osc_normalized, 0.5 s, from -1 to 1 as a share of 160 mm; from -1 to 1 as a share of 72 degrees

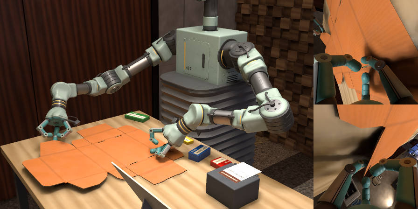R 724 -128 34, 45 60 -67, 25 63 73, 10, tips 0 -1 147, 17 9 108, -16 10 109. L 427 126 11, 47 -55 -69, -85 -9 -52, 13, tips 0 -5 144, 16 -10 108, -17 -10 109. Base. Camera 1166 1147 657, -56 -76 -34, -80 60 -1

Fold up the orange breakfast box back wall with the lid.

[-0.067, 0.004, 0.193, 0.089, -0.249, 0.090, 0.85, 0.000, 0.010, -0.002, 0.000, 0.000, 0.000, 0.000, 0.000, 0.000, 0.000, 0.000, 0.000, 0.000, 0.000, 0.000, 0.69, 0.000, 0.040, 0.012, 0.000, 0.000, 0.000, 0.000, 0.000, 0.000, 0.000, 0.000, 0.000]
